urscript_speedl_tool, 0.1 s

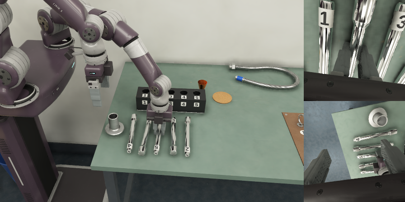R -175 545 738, 0 100 0, 10 0 99, 94. L 18 796 816, -1 100 0, 99 1 -13, 19. Base. Camera 812, -1 62 79, 100 2 0

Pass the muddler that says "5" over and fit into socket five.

speedl(in_tool([-0.014, 0.007, -0.006, -0.08, -0.04, 0.00]), a=5) # right
rq_move(0) # right
speedl(in_tool([0.000, -0.001, -0.035, 0.00, 0.00, 0.00]), a=5) # left
rq_move(255) # left
set_base([0.000, 0.000, 0.00])
